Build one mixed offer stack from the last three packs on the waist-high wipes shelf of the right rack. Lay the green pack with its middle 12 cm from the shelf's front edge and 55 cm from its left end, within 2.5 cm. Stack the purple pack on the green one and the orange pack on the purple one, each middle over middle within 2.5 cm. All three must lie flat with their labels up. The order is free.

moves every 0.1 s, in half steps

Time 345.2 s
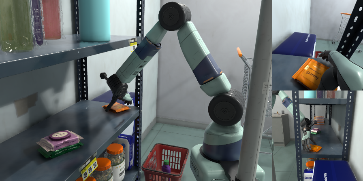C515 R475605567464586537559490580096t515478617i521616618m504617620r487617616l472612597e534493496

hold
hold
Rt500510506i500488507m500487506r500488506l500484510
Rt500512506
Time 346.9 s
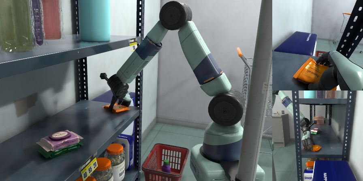C515 R474605564463586534555491583066t515508625i521588626m504589625r488588621l472588609e535493495

R477498409500462500500t500500499r500495500l500498500
R473500394500456500500t500500499
R469498386500452500500t500500499i500500499m500499500
R472500392500456500500t500502500i500499500m500498500l500499500
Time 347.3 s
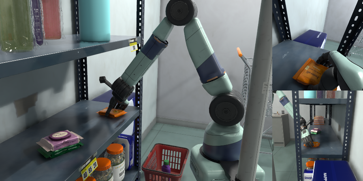C515 R469605546455586524532490594071t515503624i521588625m504589625r488586621l473586609e539489489

R478500407498462499500r500497500l500498500e531486506
R480502421498468499500i500498500e537494551
R481500430500470500500t500503501e539500573
R479498426499468502500i500499500e532504563
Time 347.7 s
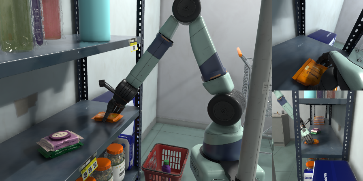C515 R466605532452586515513490599071t515502624i521588625m504588625r488585621l473584609e544487493

R481498430499470502500t500503500e523504543
R487500452499480502500e514502524
R494500478500490500500
hold
